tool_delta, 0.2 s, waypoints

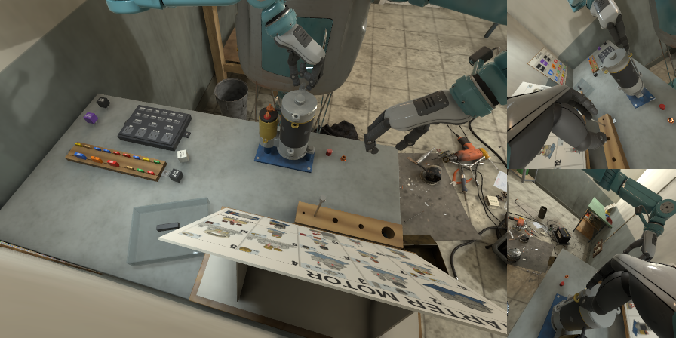R 107 416 497, 1 100 0, 86 -1 -52, 8, tips 15 30 125, 16 64 125, 7 44 66. L 252 406 297, 0 100 0, 100 0 -2, 36, tips 15 -21 124, 24 -72 125, 6 -72 125. Base. Camera 668, -3 85 52, 100 4 0

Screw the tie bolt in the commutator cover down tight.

R500501500499502389498t500501500i499498500m499500507 L500500501500500499501t500500500i500500500m500500500 B499500500
